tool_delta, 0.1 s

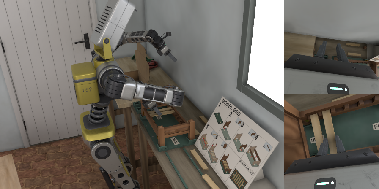R 45 867 1508, 48 86 14, 27 0 -96, 25. L 159 617 1735, 63 77 13, 19 0 -98, 33. Base. Camera 933, -3 44 90, 100 6 0

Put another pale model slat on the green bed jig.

R496500504500503500476 L500500500 B500500500
